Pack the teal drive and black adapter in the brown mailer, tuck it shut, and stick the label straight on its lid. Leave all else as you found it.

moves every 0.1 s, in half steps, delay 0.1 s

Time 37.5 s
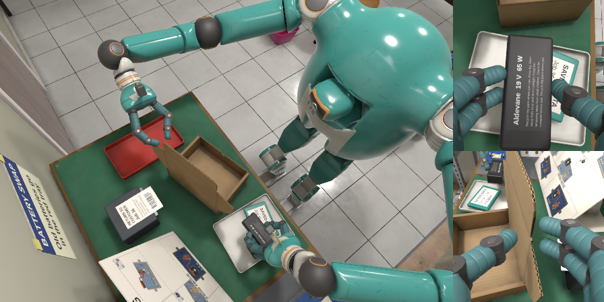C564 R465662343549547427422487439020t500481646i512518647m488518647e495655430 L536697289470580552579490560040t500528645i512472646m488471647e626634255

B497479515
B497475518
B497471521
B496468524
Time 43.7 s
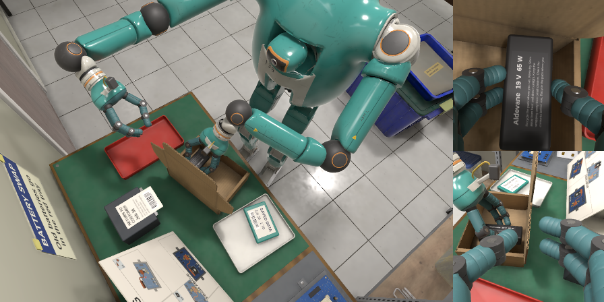C564 R452662351569547445444487418020t500481646i512518647m488518647e454655442 L488709343448580470425474561040t500528645i512472646m488471647e587679339

L500526500e508530528
L500524500t500488497i500510498m500511497e507522521
L500516500t500496499i500503499m500504499e504512510
Lt500501500i500499500m500499500e501504501
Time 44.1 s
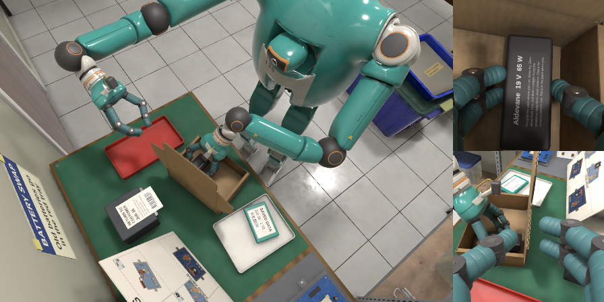C564 R452662351569547445444487418020t500481646i512518647m488518647e455655442 L488716343448580470425474561040t500528645i512472646m488471647e589686345

Lt500502500i500498500m500498500
Lt500503500i500497500m500497500
Lt500504500i500496500m500496500
Lt500504500i500496500
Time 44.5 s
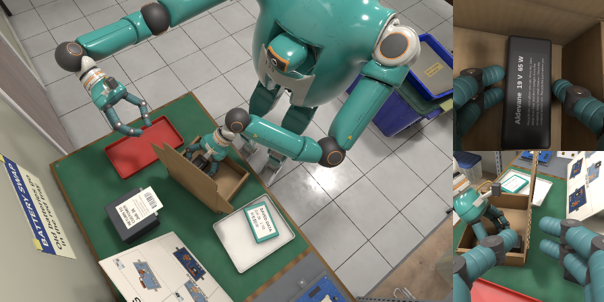C564 R452662351569547445444487418020t500481646i512518647m488518647e454655442 L488717344448580470425474561045t500531645i512470647m488469647e589687345

hold
hold
hold
L506480497e500504506
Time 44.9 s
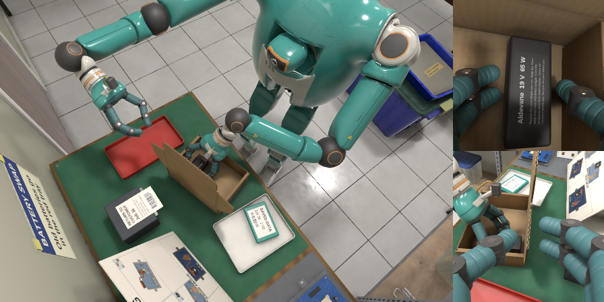C564 R452662351569547445444487418020t500481646i512518647m488518647e454655442 L488717344448580470425474561052t500535645i512466647m488466647e589687345

L511460494500504500500e500506508
L514452497497514497500
L517454500494522494500
L520454500494530494500
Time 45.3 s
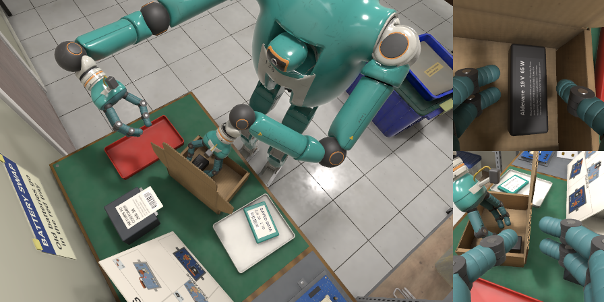C564 R452662351569547445444487418020t500481646i512518647m488518647e455655442 L491709343447580472429476566052t500535645i512466647m488466647e590687346

L521456501493534493500t500505500i500496500m500496500
L523464500493534493500t500513500i500487500m500487500
L525468497494534491500t500518500i500482500m500482500
L528476492494534491500
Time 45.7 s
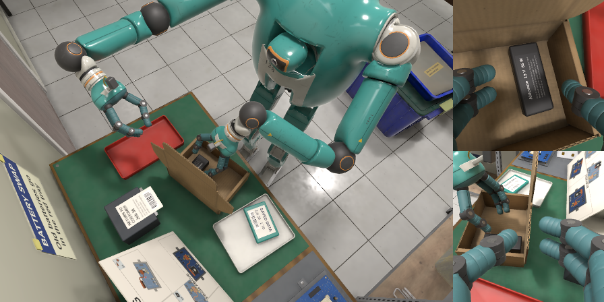C564 R452662351569547445444487418020t500481646i512518647m488518647e455655442 L495700343446582482446483582067t500543645i512459647m488458647e593682339

L530482485493536493500t500508500
L533490479493536493500e537474466
L535496476494534491500e540474466
L537500475496534493500i500499500
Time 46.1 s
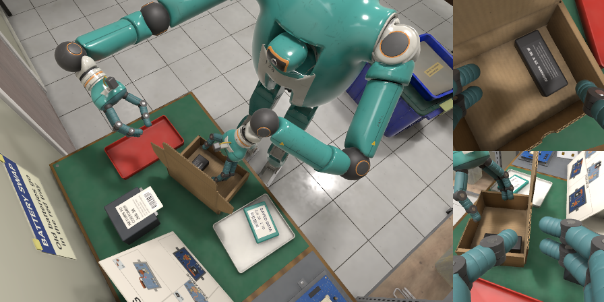C564 R452662351569547445444487418020t500481646i512518647m488518647e455655442 L502697340447584492469490594089t500554645i512448647m488448647e599677332

L537502472494534494500
L538502470493536493500
L538504470493536493500
L538504470493534493500
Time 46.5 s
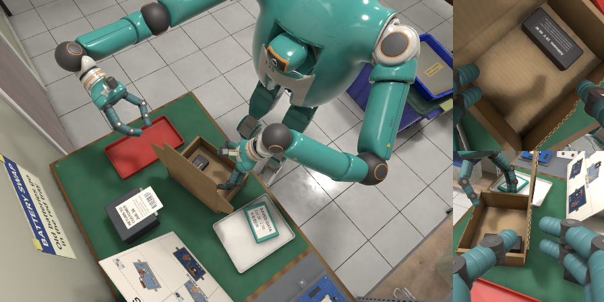C564 R452662351569547445444487418020t500481646i512518647m488518647e454655442 L511698335450587502494495600089t500554645i512447647m488448647e608673327

L538504470494534491500
L538504470494536491500
L537504472493536493500
L537504472493534493500
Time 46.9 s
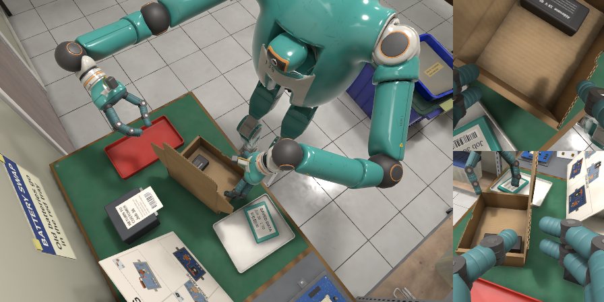C564 R452662351569547445444487418020t500481646i512518647m488518647e454655442 L519699328457590510520499598089t500554645i512447647m488447647e615668323

L537502472493534493500
L537502472492534491500
L535504470492536491500
L534506469493536493500
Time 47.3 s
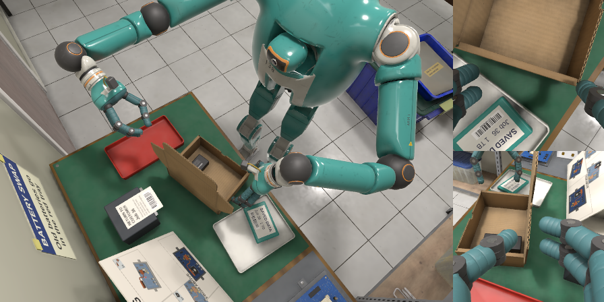C564 R452662351569547445444487418020t500481646i512518647m488518647e454655442 L527699323465592515545502589089t500554645i512447647m488447647e619664321

L531506466493534493500
L528506466494534491500
L526508466494534491500
L524508462493534493500
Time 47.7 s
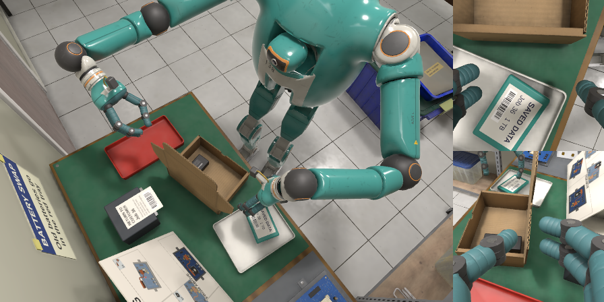C564 R452662351569547445444487418020t500481646i512518647m488518647e454655442 L534701316474595520567503575089t500554645i512447647m488447647e620660319

L521508459493536493500
L519510459492536491500
L517512460492534491500
L516510459493532493500
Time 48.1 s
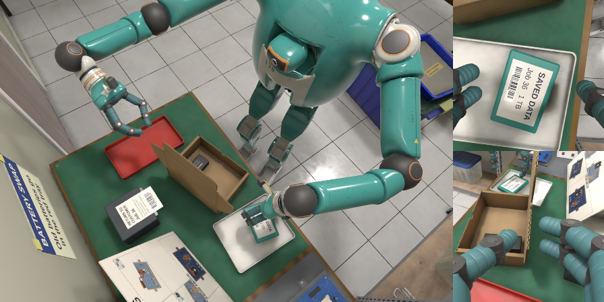C564 R452662351569547445444487418020t500481646i512518647m488518647e454655442 L539703307485597520584502554089t500554645i512447647m488447647e618657318

L514510463494532494500
L511508472494526494500
L509506480496516496500
hold
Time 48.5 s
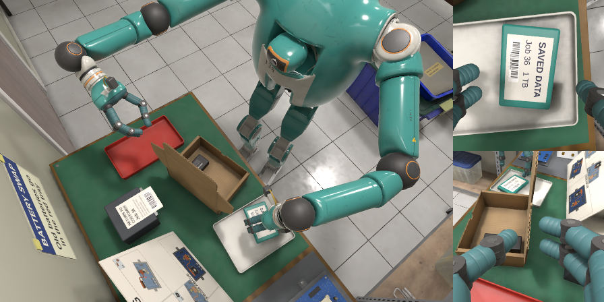C564 R452662351569547445444487418020t500481646i512518647m488518647e454655442 L542705300493598519593500536089t500554645i512447647m488447647e615654317

L500500497497502500500
L500500500
L500500500500500500500
hold
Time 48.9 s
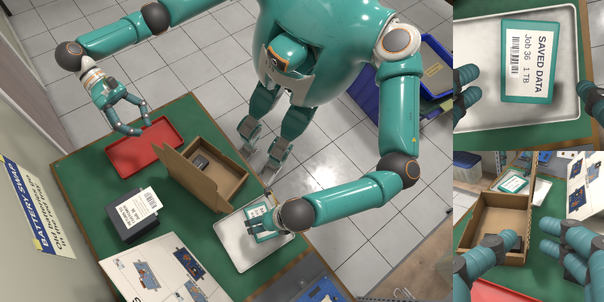C564 R452662351569547445444487418020t500481646i512518647m488518647e454655442 L542705299494598518594500534089t500554645i512447647m488447647e614654317

hold
L500518500
L499536501
L499544501
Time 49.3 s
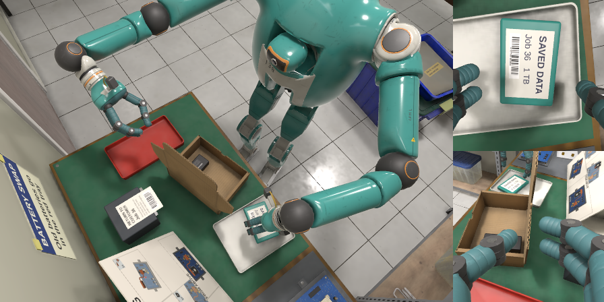C564 R452662351569547445444487418020t500481646i512518647m488518647e454655442 L542708299494598518594500534089t500554645i512447647m488447647e614654318

L500540500
L500538500
L500534500
L500528500
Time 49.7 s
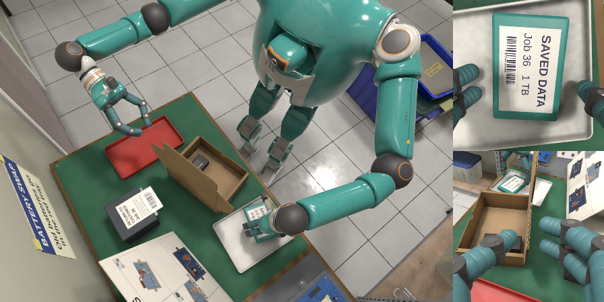C564 R452662351569547445444487418020t500481646i512518647m488518647e454655442 L542716299494598518594500534089t500554645i512447647m488447647e614658319

L500524500t500495500i500504500m500504500
L500518500t500487500i500512500m500512500
L500510500t500488500i500512500
Lt500499500i500501500m500501500
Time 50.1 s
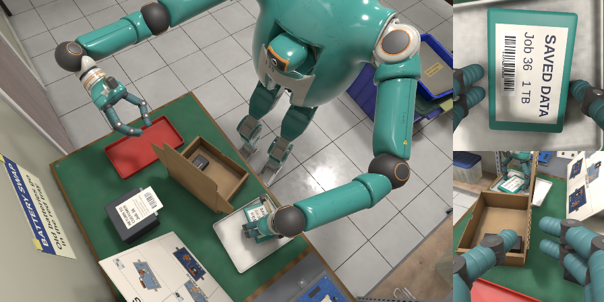C564 R452662351569547445444487418020t500481646i512518647m488518647e454655442 L542720299493598518594500534076t500546646i512454647m488453647e613660320

Lt500497500i500503500m500504500
Lt500489499i500508500m500508500
Lt500486499i500511500m500511500
Lt500484498i500515499m500516499
Lt500483498i500516499m500517499
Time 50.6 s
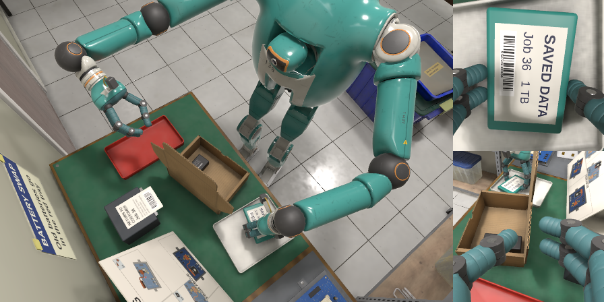C564 R452662351569547445444487418020t500481646i512518647m488518647e454655442 L542721299493598518594501534071t500543645i512456647m488455646e613661320

L503500500
L503482500501498499500i500516498
L501462501501494499500
L501448504500484500500e511474492
L503450508500474500500e517478492
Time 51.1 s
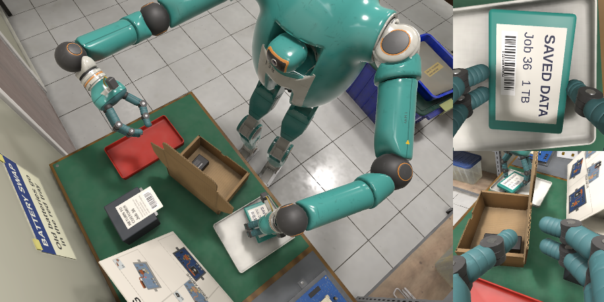C564 R452662351569547445444487418020t500481646i512518647m488518647e454655442 L542715299493598518593500537069t500543646i512459646m488456647e614659319

L504454510501468499500t500483497i500507499m500518498e520486494
L504460510503464500500t500484498i500506500m500516499e520492494
L503462511501462501500t500488499i500504500m500514499e520492497
L500466514500464500500t500492499i500499500m500512499e517492497
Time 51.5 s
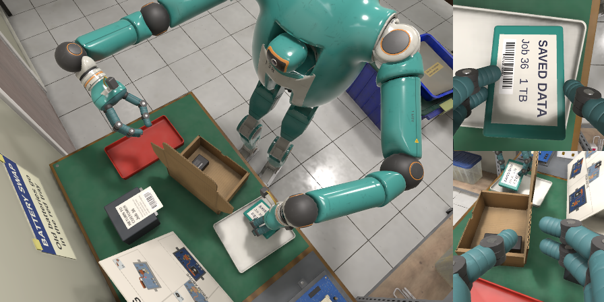C564 R452662351569547445444487418020t500481646i512518647m488518647e454655442 L543706301489598516581500559063t500541645i512467646m488454647e618656318

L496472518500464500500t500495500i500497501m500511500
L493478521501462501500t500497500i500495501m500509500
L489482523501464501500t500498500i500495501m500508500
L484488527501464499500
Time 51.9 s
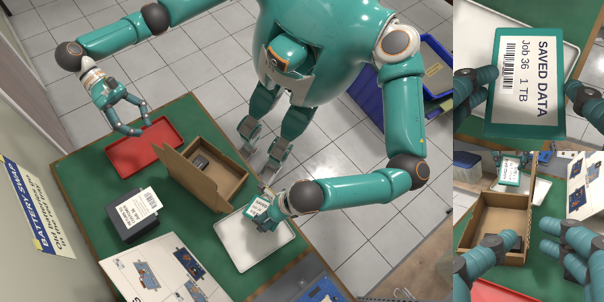C564 R452662351569547445444487418020t500481646i512518647m488518647e454655442 L542700305485598512562500579066t500543646i512464647m488454647e621655317

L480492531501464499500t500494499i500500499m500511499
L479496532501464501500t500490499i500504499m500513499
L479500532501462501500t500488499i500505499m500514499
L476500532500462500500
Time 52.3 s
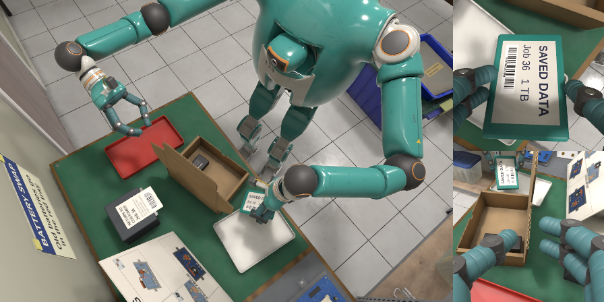C564 R452662351569547445444487418020t500481646i512518647m488518647e454655442 L538699311482598508538500592066t500543645i512465646m488455647e620657318

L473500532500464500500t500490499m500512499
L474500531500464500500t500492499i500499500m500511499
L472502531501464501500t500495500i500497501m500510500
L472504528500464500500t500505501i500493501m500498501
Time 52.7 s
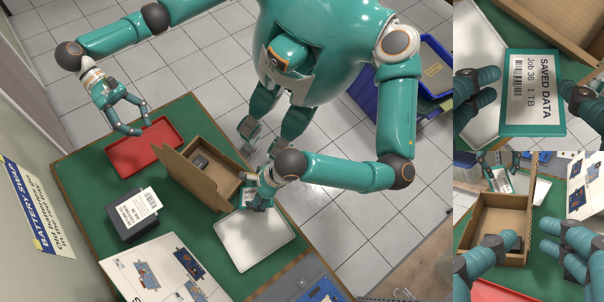C564 R452662351569547445444487418020t500481646i512518647m488518647e454655442 L532699318481598502511500599053t500535645i512467646m488464646e616659319

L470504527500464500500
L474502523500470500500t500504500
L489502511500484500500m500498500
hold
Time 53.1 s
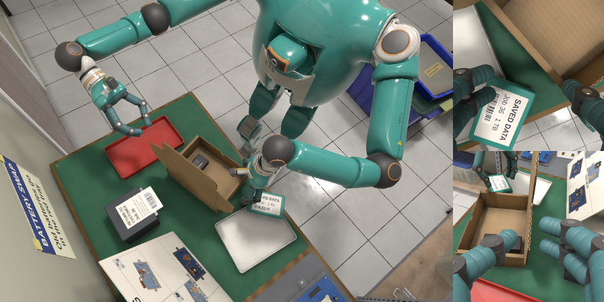C564 R452662351569547445444487418020t500481646i512518647m488518647e454655442 L526700323481598497488500599062t500540646i512461647m488461647e609662321

hold
L511502494500506500500t500506500i500494500m500494500
L525504489500512500500t500514500i500486500m500486500
L538508485500516500500t500514500i500486500
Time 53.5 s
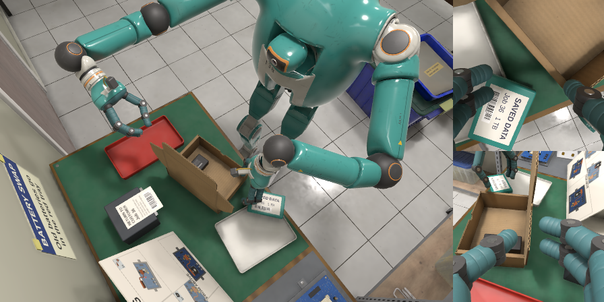C564 R452662351569547445444487418020t500481646i512518647m488518647e454655442 L528700323481598498490500600069t500544646i512457647m488457647e610662321

L548508480500520500500
L554510478500522500500
L554510478500524500500
L552510479500524500500
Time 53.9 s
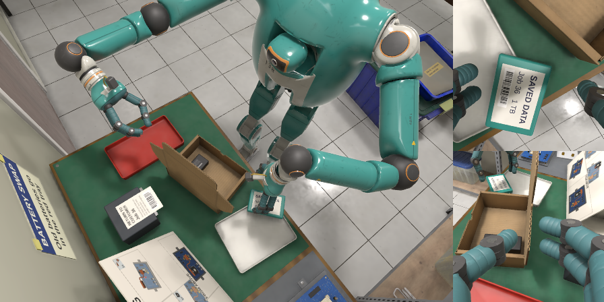C564 R452662351569547445444487418020t500481646i512518647m488518647e454655442 L538702318481598501505500600092t500555646i512446647m488447647e620662320

L548510480500520500500m500499500
L538508485500516500500
L528504489501512499500
L513502496501506499500
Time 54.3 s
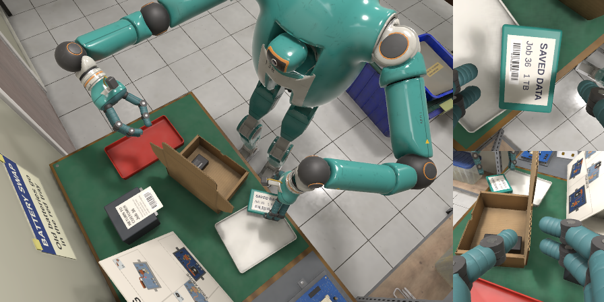C564 R452662351569547445444487418020t500481646i512518647m488518647e454655442 L548704315481598504520500598092t500556646i512446647m488446647e631661320

hold
hold
L500500500
L500502500
L500516500
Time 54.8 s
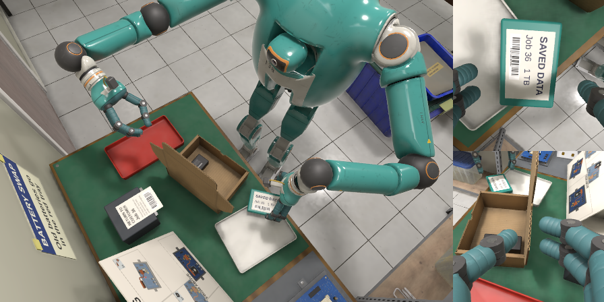C564 R452662351569547445444487418020t500481646i512518647m488518647e454655442 L549704315481598504521500598093t500556646i512446647m488446647e632660320

L500530500500502500500
L500538500
L500538500
L500536500
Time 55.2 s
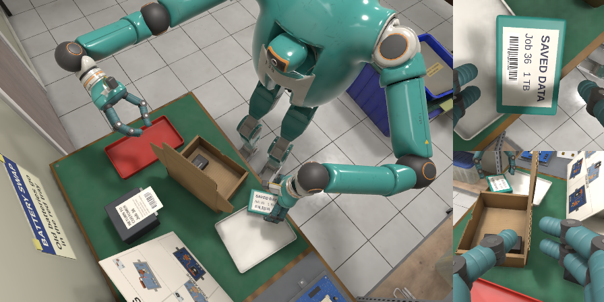C564 R452662351569547445444487418020t500481646i512518647m488518647e454655442 L549710315481598505522499598093t500556646i512446647m488446647e632663321

L500530500
L500528500
L500524500t500495500i500504500m500503500
L500516500t500488500i500511500m500511500
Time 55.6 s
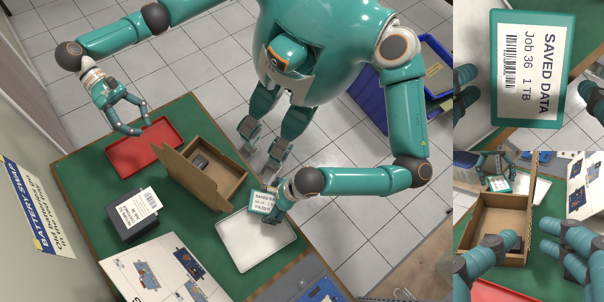C564 R452662351569547445444487418020t500481646i512518647m488518647e454655442 L549717315481598505522500598092t500556646i512446647m488446647e633666323

L500506500t500488500i500511500
L500502500i500511500m500511500
Lt500503500i500505500m500504500
Lt500503500i500502500m500502500
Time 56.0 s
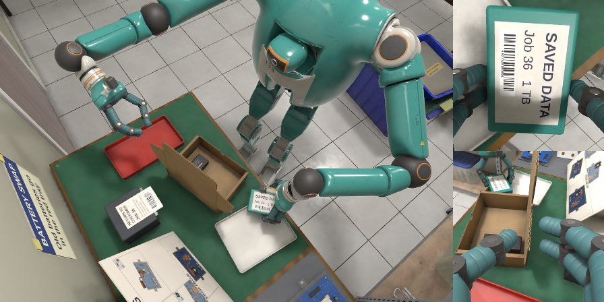C564 R452662351569547445444487418020t500481646i512518647m488518647e454655442 L549718315481598505522500598073t500546646i512456647m488456647e633667323

Lt500493500i500507499m500506499
Lt500484499i500513499m500513499
Lt500483499i500514499m500514499
Lt500479498i500519498m500518498
Lt500479497
L500496500t500478497
L500480500
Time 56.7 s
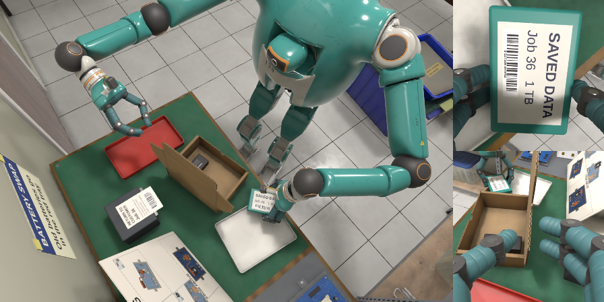C564 R452662351569547445444487418020t500481646i512518647m488518647e454655442 L549718315481598505522499598070t500547646i512459647m488459647e633667323

L497460500500496500500
L484450504500486500500
L472450508500476500500
L465452510500468500500
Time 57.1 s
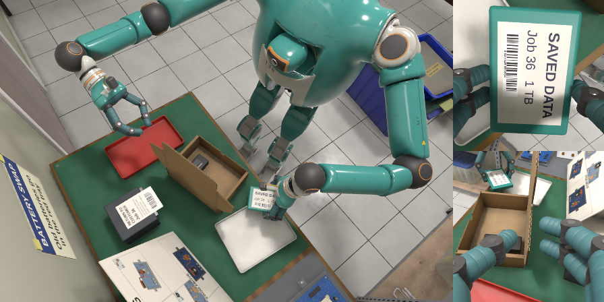C564 R452662351569547445444487418020t500481646i512518647m488518647e454655442 L547710315481598503515500599070t500546646i512459647m488459647e631664322

L460456511500464500500
L456466518500464500500
L455476522500464500500
L450484527501464501500
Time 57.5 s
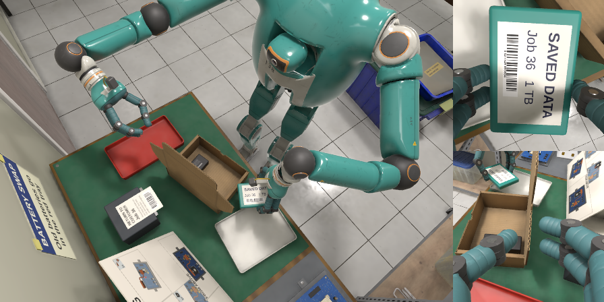C564 R452662351569547445444487418020t500481646i512518647m488518647e454655442 L538702318481598498489500599070t500546646i512459647m488459647e622663321

L449490528501464501500
L449494531500464500500e441502508
L448498532500462500500e438502511
L449500531500464500500
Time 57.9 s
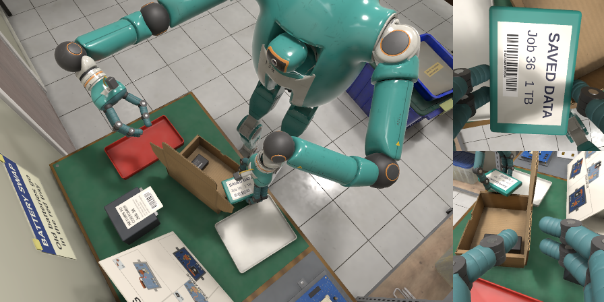C564 R452662351569547445444487418020t500481646i512518647m488518647e454655442 L528700323482598494466500594070t500546646i512459647m488459647e609664322

L448502532500464500500
L448502532499464501500
L449504534500464503500
L452504531501466501500
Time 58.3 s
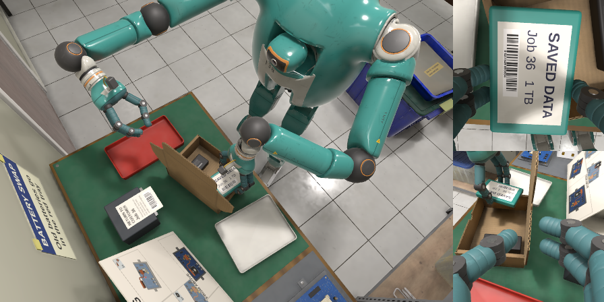C564 R452662351569547445444487418020t500481646i512518647m488518647e454655442 L515701331485598488439500579070t500546646i512459647m488459647e596666326

L455504528500468500500
L465504524500474500500
L474502517500482500500
L487500507
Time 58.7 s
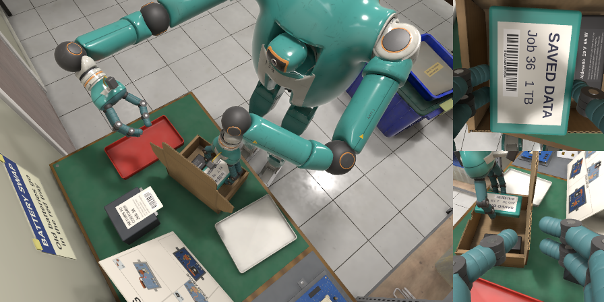C564 R452662351569547445444487418020t500481646i512518647m488518647e454655442 L507702336488598485423500564070t500546646i512459647m488459647e584667332

hold
hold
R516500487 L499518493
R531500472 L494538486500498500500
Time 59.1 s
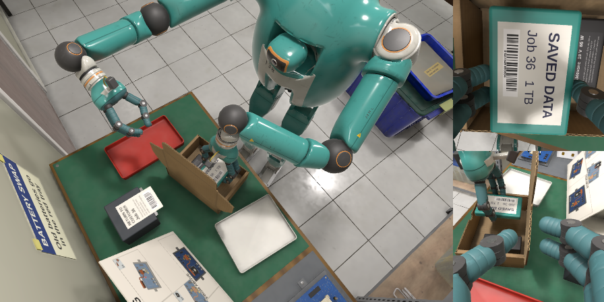C564 R453662351569547445444487419020t500481646i512518647m488518647e454655442 L506702337488598485422500563070t500546646i512459647m488459647e582667333

R547500459501498499500 L497556489500498500500e510516504
R552498454 L499560496
R552500456 L501552499
R548500463t500505500i500496500m500496500 L499540501
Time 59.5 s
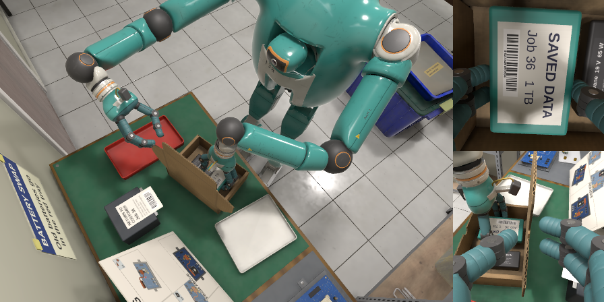C564 R463662342570547446444488418020t500481646i512518647m488518647e457656437 L505714335488598485421500562070t500546646i512459647m488459647e584670334

R540500469i500495500m500495500 L499528501
R531498475t500505500i500495500m500495500 L500524500t500484498i500513498m500513498
R518500485t500505500i500495500m500495500 Lt500495500i500505500m500504500
Rt500505500i500495500m500495500 L500504500t500501500i500499500m500499500
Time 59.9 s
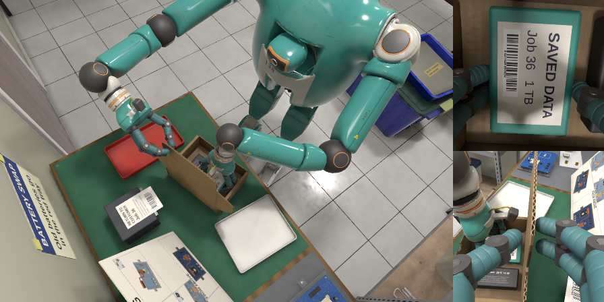C564 R471662336570547446444488418010t500486646i512513647m488513647e460658432 L505720335488598485421500562070t500547645i512459647m488459646e585673336

Rt500505500i500494500m500495500 Lt500502500i500498500m500498500
Rt500505500i500494500m500494500 Lt500503500i500497500m500496500
Rt500501500i500499500m500494500 Lt500503500i500496500m500495501
Rt500507497i500494497m500496498 Lt500503500
